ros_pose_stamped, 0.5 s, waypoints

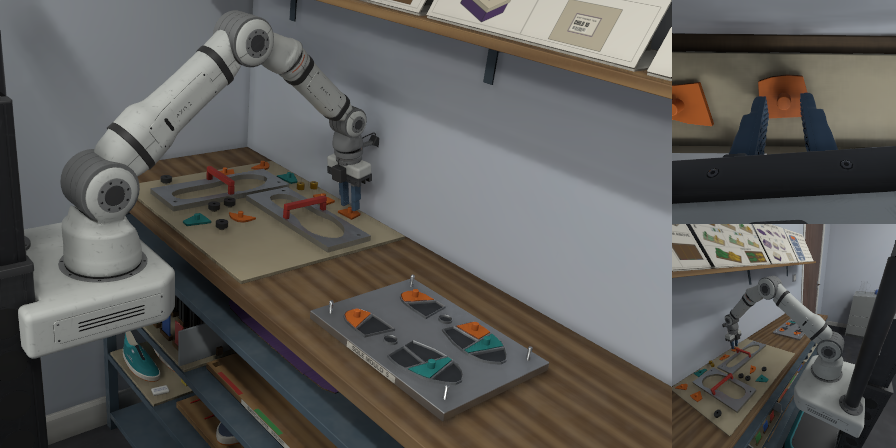R 717 40 42, 17 2 -99, 9 -100 0, 28. Base. Camera -442 -1271 763, 59 69 -41, 78 -62 9
pose: {position: {x: 0.7175, y: 0.0401, z: 0.0416}, orientation: {x: -0.995, y: -0.046, z: -0.084, w: 0.004}}
gripper: {position: 0.0276}
base: {forward: 0.0000, left: 0.0000, turn_left: 0.000}

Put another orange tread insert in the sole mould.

pose: {position: {x: 0.7175, y: 0.0401, z: 0.0296}, orientation: {x: -0.995, y: -0.046, z: -0.084, w: 0.004}}
base: {forward: 0.0001, left: 0.0001, turn_left: -0.001}
